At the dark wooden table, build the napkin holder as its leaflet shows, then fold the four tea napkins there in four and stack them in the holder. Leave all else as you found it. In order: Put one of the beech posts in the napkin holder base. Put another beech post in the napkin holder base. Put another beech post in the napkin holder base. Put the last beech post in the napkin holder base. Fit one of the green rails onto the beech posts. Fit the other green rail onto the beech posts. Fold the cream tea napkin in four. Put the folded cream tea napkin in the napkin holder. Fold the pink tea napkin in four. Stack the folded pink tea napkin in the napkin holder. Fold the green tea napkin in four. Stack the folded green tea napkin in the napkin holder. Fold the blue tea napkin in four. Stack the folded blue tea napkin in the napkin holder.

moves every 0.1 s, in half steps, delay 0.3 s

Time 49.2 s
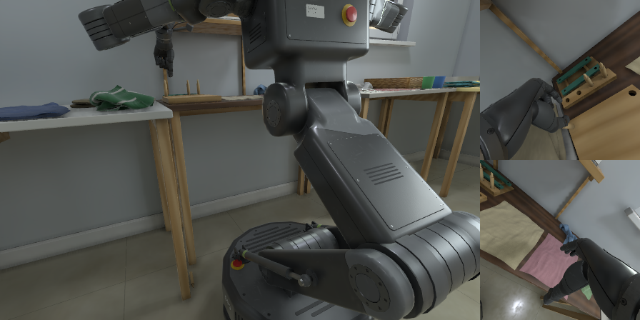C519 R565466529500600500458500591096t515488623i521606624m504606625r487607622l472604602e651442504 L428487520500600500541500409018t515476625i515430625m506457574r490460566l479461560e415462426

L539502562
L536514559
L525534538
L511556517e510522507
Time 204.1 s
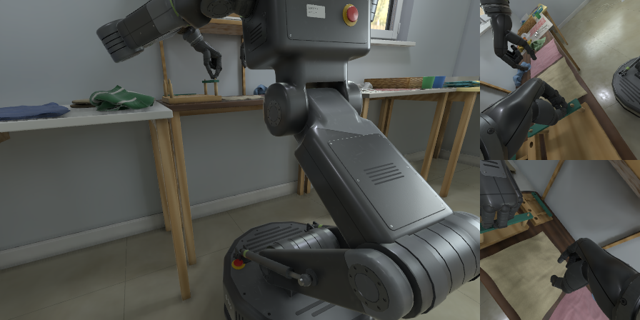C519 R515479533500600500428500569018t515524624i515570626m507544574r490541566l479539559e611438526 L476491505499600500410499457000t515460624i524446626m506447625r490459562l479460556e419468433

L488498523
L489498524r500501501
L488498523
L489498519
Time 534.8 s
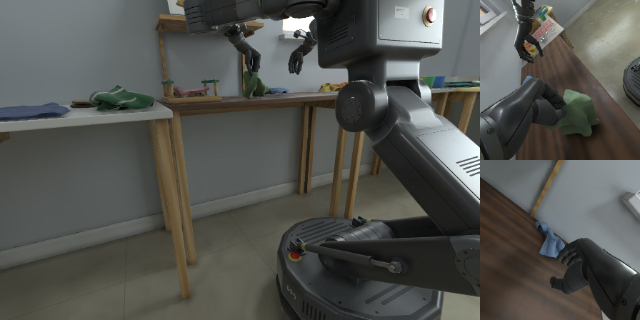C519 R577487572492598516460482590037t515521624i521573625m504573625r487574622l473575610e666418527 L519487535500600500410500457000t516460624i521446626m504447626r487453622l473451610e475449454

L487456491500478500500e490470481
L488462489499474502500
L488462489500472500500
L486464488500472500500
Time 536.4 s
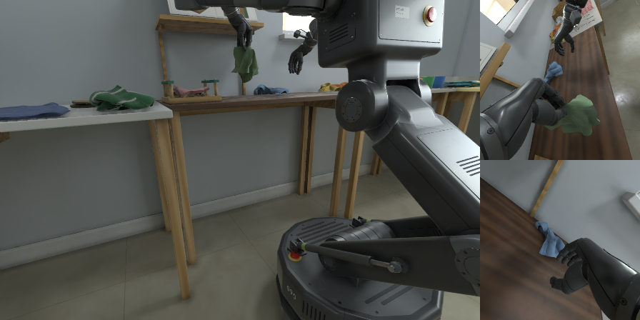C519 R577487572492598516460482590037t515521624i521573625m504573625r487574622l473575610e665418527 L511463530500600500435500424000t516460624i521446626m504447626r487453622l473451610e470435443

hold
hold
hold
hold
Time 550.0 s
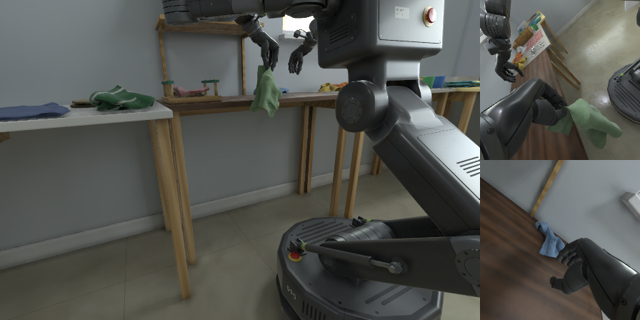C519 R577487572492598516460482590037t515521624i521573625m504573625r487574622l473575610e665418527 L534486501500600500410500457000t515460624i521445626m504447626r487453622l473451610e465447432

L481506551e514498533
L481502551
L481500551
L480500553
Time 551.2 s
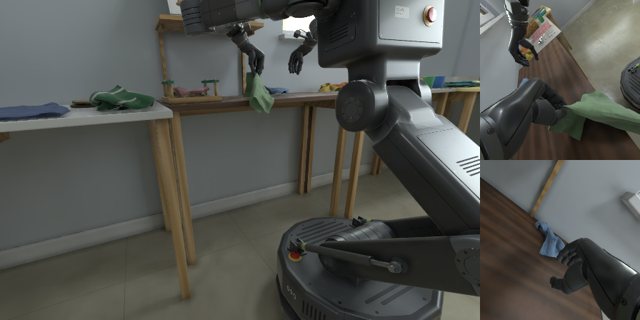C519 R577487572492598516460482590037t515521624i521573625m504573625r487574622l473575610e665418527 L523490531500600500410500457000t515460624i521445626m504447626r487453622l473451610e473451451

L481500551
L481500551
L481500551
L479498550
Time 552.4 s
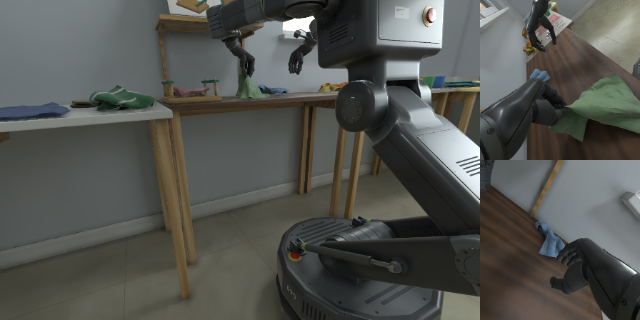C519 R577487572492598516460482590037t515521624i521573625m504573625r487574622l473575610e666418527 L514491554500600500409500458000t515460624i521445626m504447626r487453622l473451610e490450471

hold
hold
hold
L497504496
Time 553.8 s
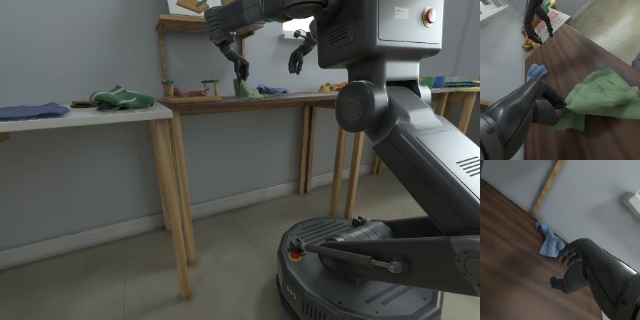C519 R577487572492598516460482590037t515521624i521573625m504573625r487574622l473575610e666418527 L506496553500600500410500457000t515460624i521445626m504447626r487453622l473451610e489451469

hold
hold
hold
L502502501
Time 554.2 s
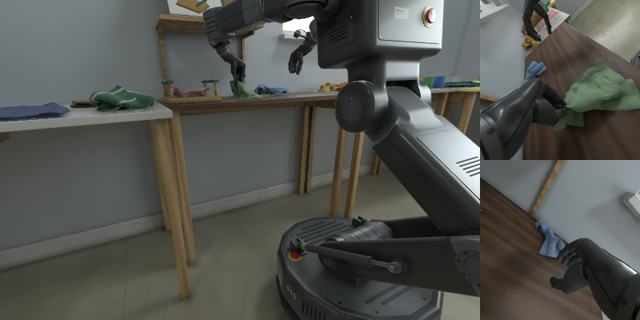C519 R577487572492598516460482590037t515521624i521573625m504573625r487574622l473575610e666418527 L502498552500600500410500457000t515460624i521445626m504447626r487453622l473451610e488452469

L504510502
L504518505
L505524507502498501500
L504528509
L505528507
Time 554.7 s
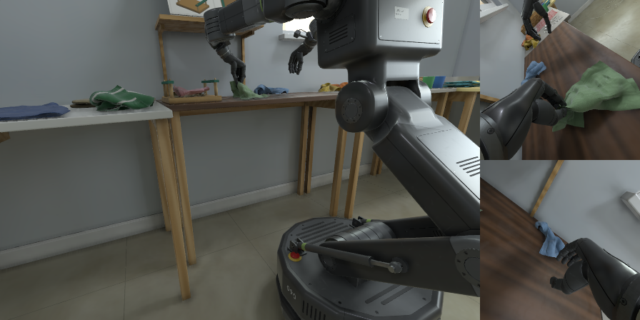C519 R577487572492598516460482590037t515521624i521573625m504573625r487574622l473575610e666418527 L503499552500600500410500457000t515460624i521445626m504447626r487453622l473451610e488453469

L506526510
L505526512
L506526515
L507524513
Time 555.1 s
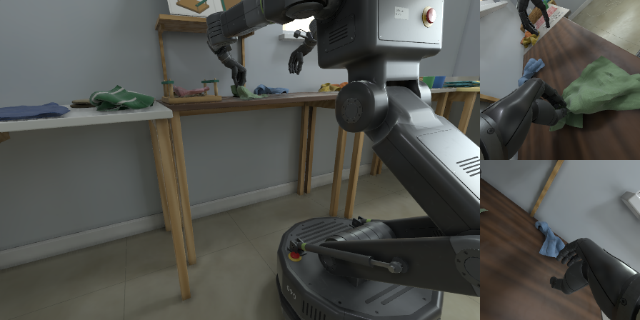C519 R577487572492598516460482590037t515521624i521573625m504573625r487574622l473575610e666418527 L503504554500600500410500457000t515460624i521445626m504447626r487453622l473451610e490455471

L506518510
L503514506
hold
hold
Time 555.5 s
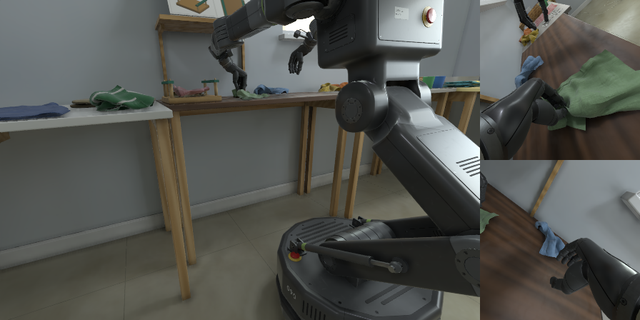C519 R577487572492598516460482590037t515521624i521573625m504573625r487574622l473575610e666418527 L504509558500600500410500457000t515460624i521445626m504447626r487453622l473451610e496457474

hold
hold
hold
hold
hold
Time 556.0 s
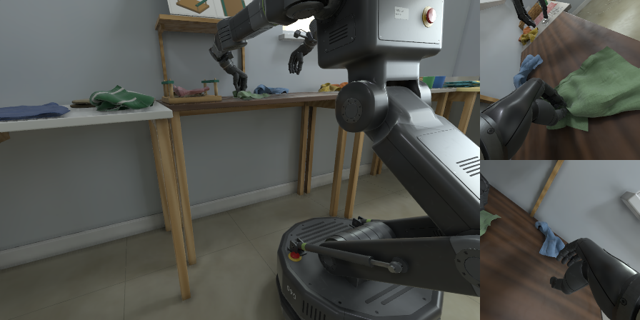C519 R577487572492598516460482590037t515521624i521573625m504573625r487574622l473575610e666418527 L504511559500600500410500457000t515460624i521445626m504447626r487453622l473451610e499458476

hold
Lt502483493i499511495m500505497r500498501l499497500
Lt501498498i500498499m499494499r499487502l497487501
Lt500516500i500482500m500484500r499478502l499479501
Lt500523501i500482500m500480500r500479500l500477500
Lt499521501i500483500m500484500r501488499
Lr501491498l501491499
Lm500497500r501494499l501495499
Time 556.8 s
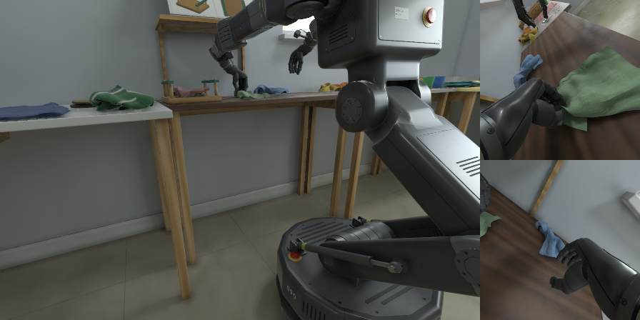C519 R577487572492598516460482590037t515521624i521573625m504573625r487574622l473575610e666418527 L504511559500600500410500457016t516467624i521435626m504436625r486436624l471435611e499458476

hold
hold
hold
hold
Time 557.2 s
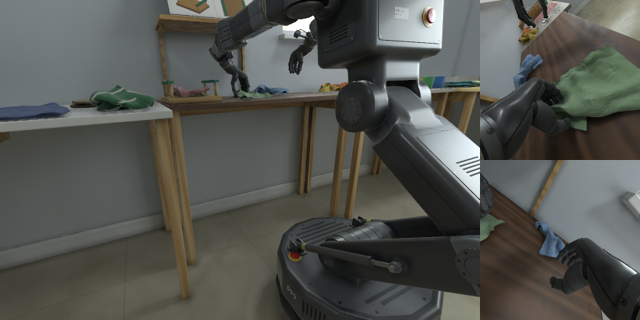C519 R577487572492598516460482590037t515521624i521573625m504573625r487574622l473575610e666418527 L504511559500600500410500457044t515482624i521424626m504424625r488424622l472422609e499458476

hold
L500486496500498500500
L499474493500496500500
L497458489500492500500
L494452485500488500500
L491456484501480498500e453480465
L488468480502472496500
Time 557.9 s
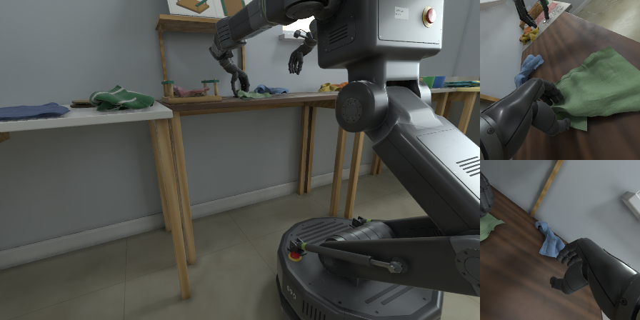C519 R577487572492598516460482590037t515521624i521573625m504573625r487574622l473575610e666418527 L504509558500600500410500456044t515483624i521424626m504424625r488424622l472421609e497457475

L484480475502468496500
L481482472504468497500
L480482471504468497500
L480480471504468497500
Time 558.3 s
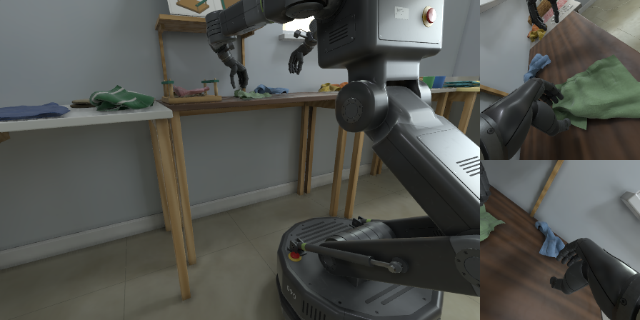C519 R577486572492598516460482590037t515521624i521573625m504573625r487574622l473575610e666418527 L503502556500600501416500445044t515483624i521424626m504424625r488424622l472421609e488454469

L481480472502466496500
L482480470503468495500
L482482470505468496500
L481482472504468497500
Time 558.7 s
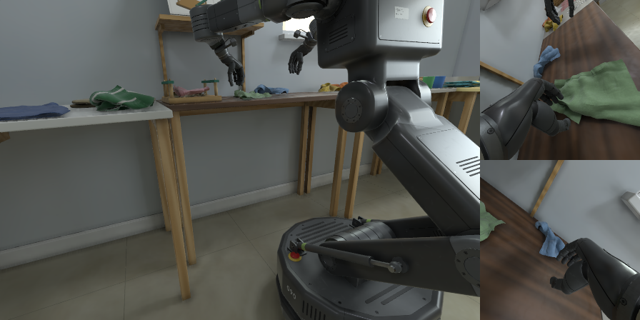C519 R577487572492598516460482590037t515521624i521573625m504573625r487574622l473575610e666418527 L499499551501600503430503429044t515483624i521424626m504424625r488424622l472421609e478453457

L481482472504468497500
L482482474504468497500e479480459
L485484478502472496500
L489486483501480498500
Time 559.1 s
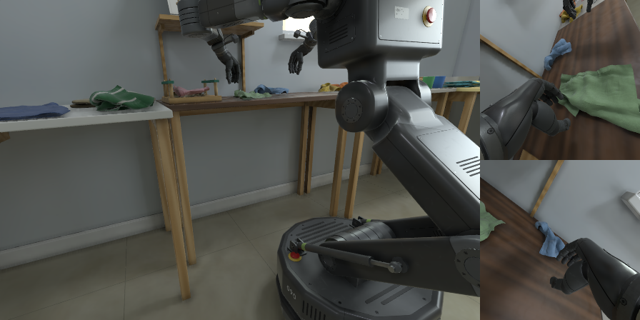C519 R577487572492598516460482590037t515521624i521573625m504573625r487574622l473575610e666418527 L496496546503600506447506416044t515483624i521424626m504424625r488424622l472421609e471452447

L495492488500490500500
L498496495500496500500
hold
hold
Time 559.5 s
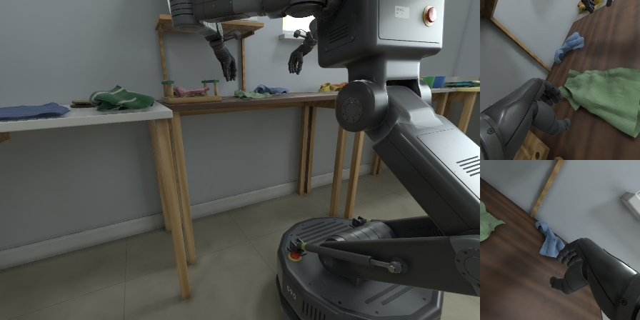C519 R577486572492598516460482590037t515521624i521573625m504573625r487574622l473575610e665418527 L492493542504600508463509407044t515483624i521424626m504424625r488424622l472421609e468448440

hold
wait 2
L502498501
hold
hold
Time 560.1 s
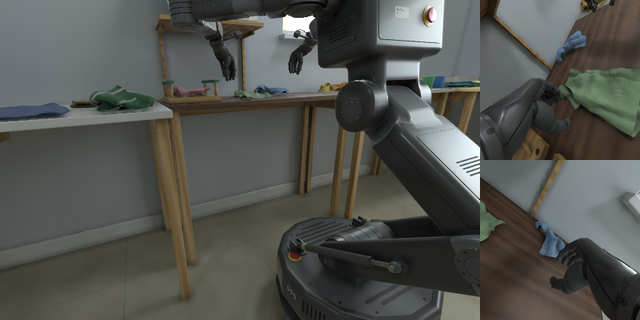C519 R577487572492598516460482590037t515521624i521573625m504573625r487574622l473575610e665418527 L492493541504600508465509407044t515483624i521424626m504424625r488424622l472421609e467448439

hold
R488500498500498500500 L501500498502502501500t500497501i500504500m500503500r500503500l500503500
R472504496499496497500 L501502498503504499500t500495501i500506500m500505500r500505500l500505500
R453508495496492495500 L499506497505506498500t500495500i500506500m500505500r500505500l500505500
R439510494493490496500 L498508499505506498500t500494500i500506500m500505500r500505500l500505500
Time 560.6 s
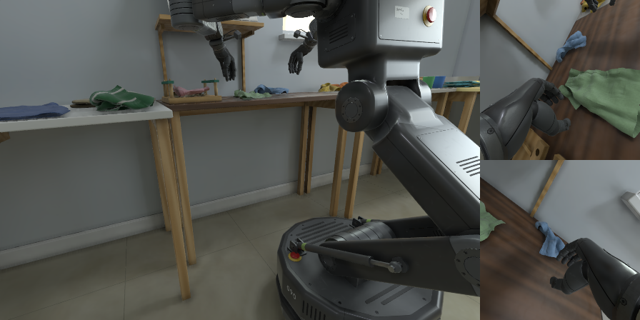C519 R577487572492598516460482590037t515521624i521573625m504573625r487574622l473575610e665418527 L492493542504600508465508407044t515483624i521424626m504424625r488424622l472421609e467448439

R430510494493490496500 L498508499505508498500t500495500i500506500m500505500r500505500l500505500
R429510493495490497500 L500508500506508497500t500495500i500506500m500505500r500505500l500505500
R431510492495488497500 L498508499506510497500t500495500i500506500m500505500r500505500l500505500
R431512492493488496500 L498510499506510497500t500495500i500506500m500505500r500505500l501505500
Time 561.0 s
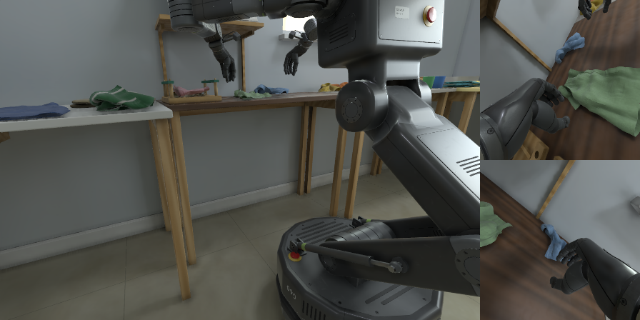C519 R570488572494599513455485588037t515521624i521573625m504573625r487574622l473575610e658418529 L492494542504599510462511408032t515477625i521431626m504430625r488429622l472427609e467450438

R430512494493488496500 L498510499505510498500t500495500i500506500m500505500r500505500l501505500
R430510494493490496500 L500510500505508498500t500495500i500506500m500505500r500505500l500505500
R432510495495490497500 L500510500505508498500t500495500i500507500m500505500r500505500l500505500
R433510493495488497500 L502510501506508497500t500495500i500507500m500506500r500505500l500505500
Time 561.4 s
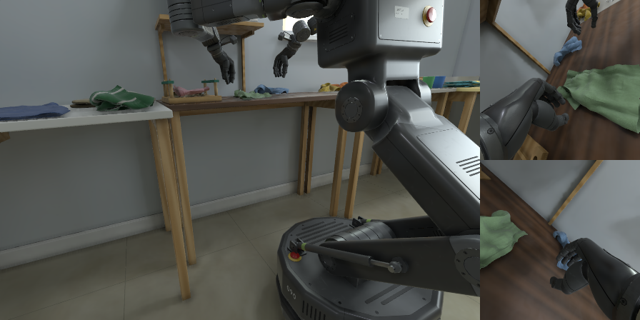C519 R556491570496600508449491585037t515521624i521573625m504573625r487574622l473575610e646420530 L491496542507599514456515411019t515471625i521438626m504436625r488436622l472434609e467453438

R433514493493488496500 L502514501506508497500t500494500m500506500r500505500l500505500
R433516493494488494500 L502520501506508497500t500494500i500504499m500506500r500505500l500505500
R433522493495488497500 L502522501506508497500t500494499r500505500l500505500
R437528491498488499500 L502524501506510497500i499502499m500502499l500504500
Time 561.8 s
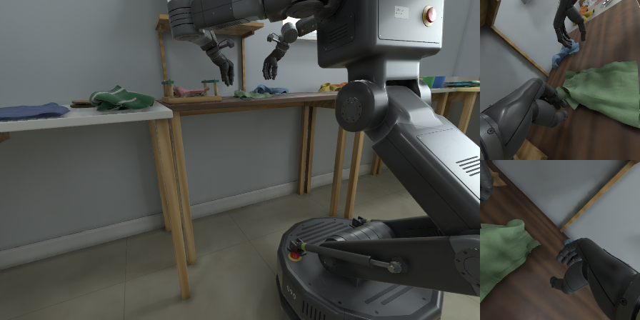C519 R543493569498600504443496582037t515521624i521573625m504573625r487574622l473575610e633423531 L491499542509598517452519415006t515465625i521446626m504443626r488442622l472440609e467456438

R441532491502488501500 L504524502506508497500t501490497i499506498m500503499
R447534489502488501500 L504524502506508497500t501490496m500502498
R455530491502488501500 L504520500504506497500t501496499i500503499m500500499
R467524493499492502500 L504514500503506499500m500499500
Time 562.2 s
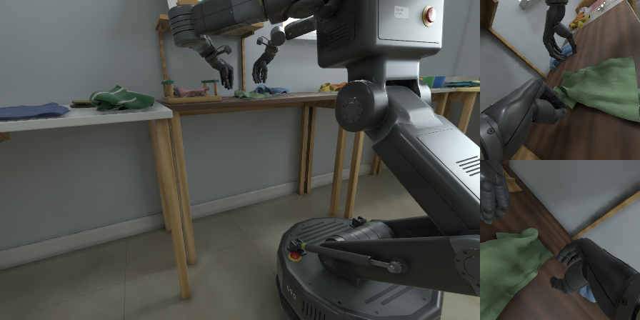C519 R530498568501600500436501577037t515521624i521573625m504573625r487574622l473575610e620430530 L491503543513597520448524418000t515459625i521449626m504449625r488448622l472446609e468460437

L504506500m500500501
R496504498
R503496499502500501500 Lm500501500
hold
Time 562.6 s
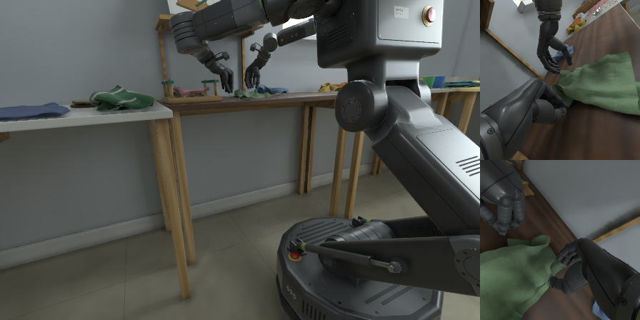C519 R520504566501600500431500572037t515521624i521573625m504573625r487574622l473575610e612436528 L491507543515596522445527421000t515458624i521449626m504449624r488449622l472447609e468464438

hold
hold
hold
hold
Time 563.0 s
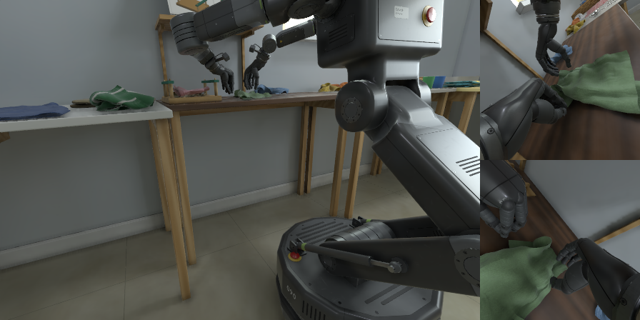C519 R520504566500600500430500572037t515521624i521573625m504573625r487574622l473575610e611437527 L492508544515596523444527422000t515458624i521449626m504449625r488449622l472447609e469464438

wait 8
Lt500497499
hold
hold
hold
hold
hold
hold
Lt501497499
hold
hold
hold
R504500497
R503508499
R503520499
R503530499
R501534498
R501534498498498499500
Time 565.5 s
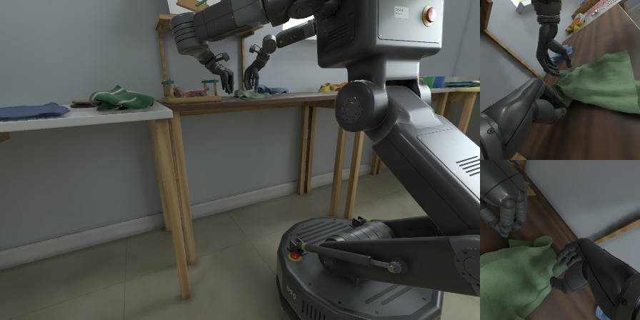C519 R520505566500600501430500572037t515521624i521573625m504573625r487574622l473575610e611437528 L492508544515596523444527422000t515459624i521449626m504449625r488449622l472447609e469464438

R501532498
R501528498
R501520498
hold
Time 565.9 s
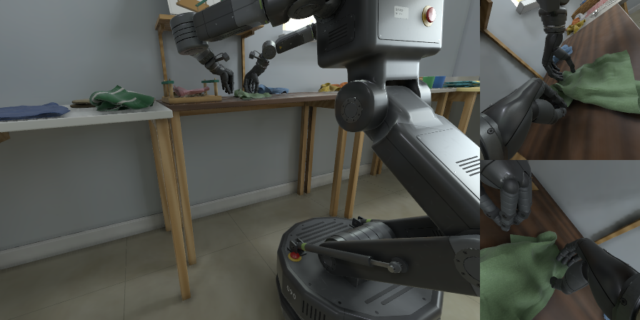C519 R519512566501600500430501571037t515521624i521573625m504573625r487574622l473575610e610441527 L492508544515596523444527422000t515459624i521449626m504449625r488449622l472447609e469464438

R504516497i500501500
R503512499t501501500
R504510497i500502501m500500501
R504508497
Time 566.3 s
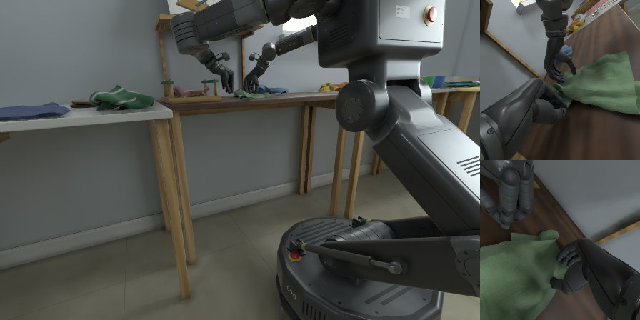C519 R519513566500600500430500571038t515520624i521572625m504573625r487574622l473575610e609443527 L492508543515596523444527422000t515459624i521449626m504449625r488449622l472447609e469464438

Rm500501501
R504506497
Rt501502501
Ri501504501
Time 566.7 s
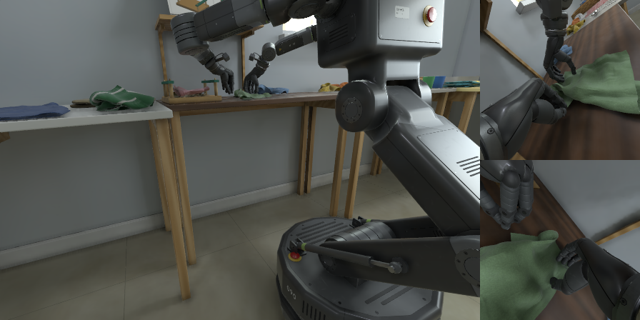C519 R519513566500600500430500571037t515520624i521571625m504572625r487574622l473575610e609443527 L492508544515596523444527422000t515459624i521449626m504449625r488449622l472447609e469464438

Ri501504500
Rm500501501
hold
Rt500501499i499500500
Rt500506499i499496500m500497500r500496500l500498500
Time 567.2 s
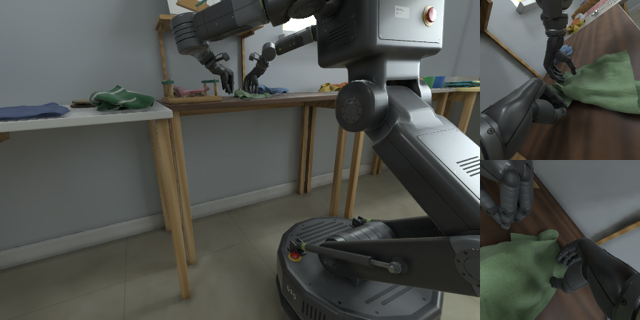C519 R519513566500600500430500571038t515521625i521574626m504573626r487574622l473575610e609443527 L492508543515596523444527422000t515459624i521449626m504449625r488449622l472447609e469464438

Rt500507500i500495500m500494500r500494500l500497500
Rt500505500i500494500r500494500l500497500
Rt500505500i500494500m500495500r500494500l500496500
R505508498t500506500i500494500m500494500r500494500l500496500
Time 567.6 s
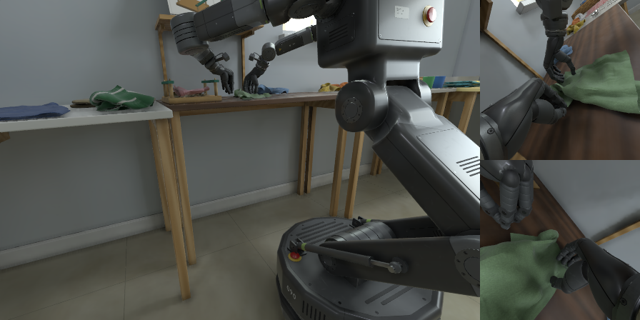C519 R519513566500600500430500571034t515523624i521573626m504571625r487571622l473574610e609443527 L492508543515596523444527422000t515459624i521449626m504449625r488449622l472447609e469464438

Ri500494500r500494500l500495500
Rt500506500i500494500m500495500r500494500l500495499
Rt500507500i500494500m500494500r500494500l500494499
Rt500507500i500494500m500494500r500494500l500494500
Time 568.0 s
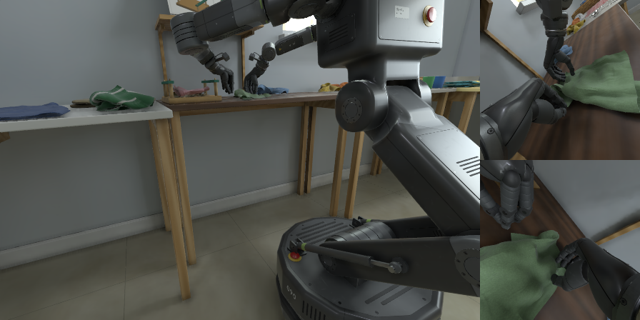C519 R519513566500600500430501571022t515527625i521566626m504563626r487563622l472569610e609443527 L492508543515596523444527422000t515459624i521449626m504449625r488449622l472447609e469464438

R503508499t500503499i500494500m500494500r500494500
Ri500493500m500494500r500494500l500495500
Ri500493499m500494499r500494499l500494500
Ri500493499m500494500r500494499l500495500
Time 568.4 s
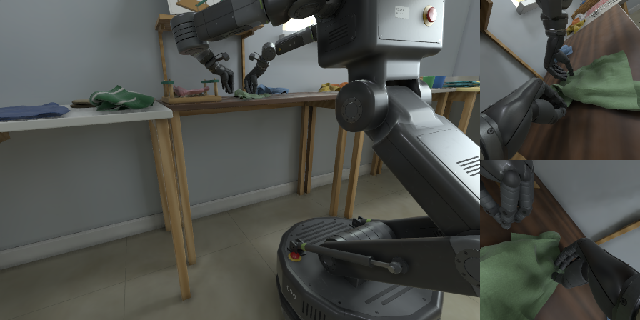C519 R519513566501600499430501571011t515532625i521559626m504557626r487556622l472562609e609443527 L492508543515596523444527422000t515459624i521449626m504449625r488449622l472447609e469464438

Ri500494499m500494500l500495500
Ri500495499l501494500
Rt501508499m500498499l501494500
Rt501517495i499493497m501497497
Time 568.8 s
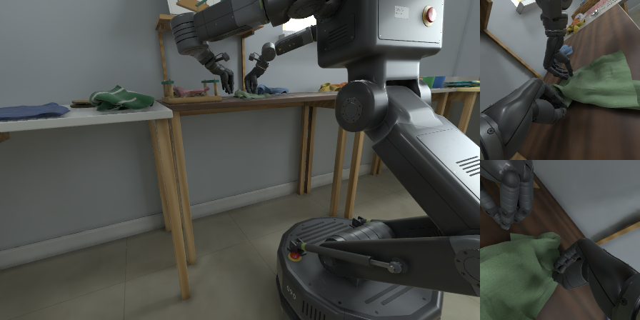C519 R519513566500600500430500571003t515532624i521551626m504550626r487548621l472555609e609443527 L492508544515596523444527422000t515459624i521449626m504449625r488449622l472447609e469464438

Rt502525491i498489495m501495496
Rm501493497
hold
R505508498
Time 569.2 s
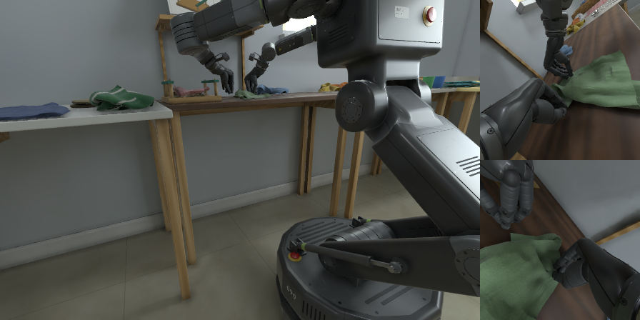C519 R519513566500600500430500571000t515534624i521549625m504549625r487547621l473549609e609443527 L492508543515596523444527422000t515459624i521449626m504449625r488449622l472447609e469464438

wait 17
R504494497
R504490497
R504480497
R504474497
R504476497t503523492
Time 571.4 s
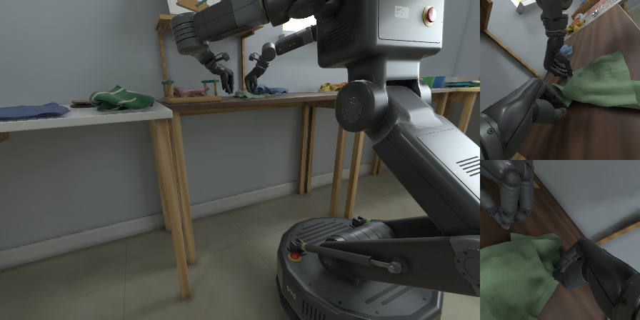C519 R519513566501600500430500571000t514535624i518550625m505549626r487547621l473549609e609443527 L492508543515596523444527422000t515459624i521449626m504449625r488449622l472447609e469464438

hold
Ri501487495
R503498499m500492496
hold
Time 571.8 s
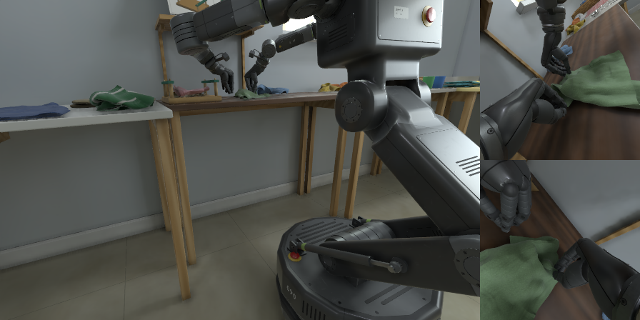C519 R519510566501600500430501571000t514535624i518550625m505549626r487547621l473549609e610440527 L492508544515596523444527422000t515459624i521449626m504449625r488449622l472447609e469464438

Rt503523491
Rt503524491i503487495m501491496 L506498501
L510500503498500499500
L514504508497500501500
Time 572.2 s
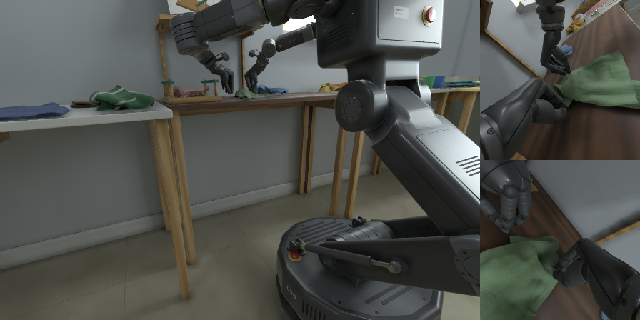C519 R519510566501600500430501571000t514535625i517549625m503549626r487547621l473549609e610440527 L491508544515596523444527422000t515459624i521449626m504449625r488449622l472447609e469464438

L518506510496500503500
L521508511495500504500
L523508512494500503500
L522510514
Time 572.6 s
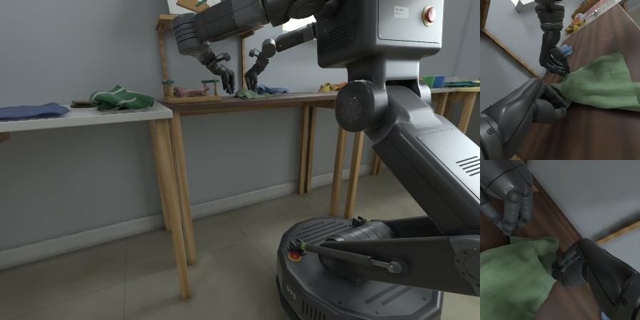C519 R519510566501600500430501571000t515534625i525548625m503549627r487547621l473549609e610440527 L493509545515596522444526421000t515459624i521449626m504449625r488449622l472447609e469464439

L519510515496500503500
L517508511
L511506508498500504500t501495498i499507497r500504500l500504500
L509502505t502487495i499512496m500503498
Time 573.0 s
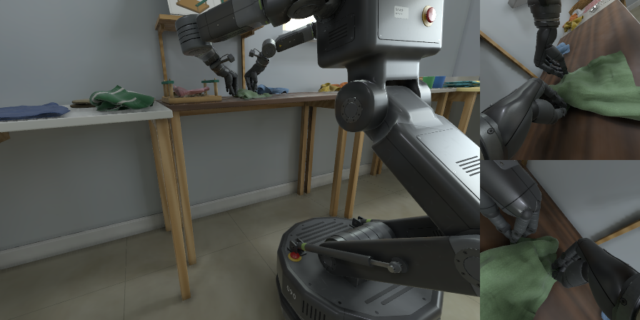C519 R519510566501600500430501571000t515534625i525548625m503550627r487547621l473549609e610440527 L497511547514597518444523421000t515459624i521449626m504449625r488449622l472447609e471464443

L504500502t503479491i498515494m501505497
hold
hold
Lm500504498
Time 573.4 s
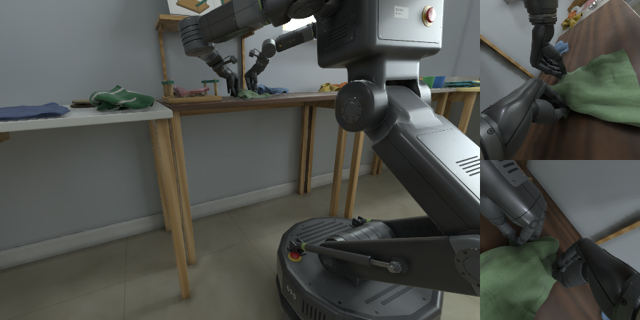C519 R519510566501600500430501571000t515534625i525548625m503550627r487547621l473549609e610440527 L498512549512598517443521420000t514457624i522450625m504450624r488452622l472451609e472464446

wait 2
L503500499
L503502499
L503504499
L503502499
L504502497
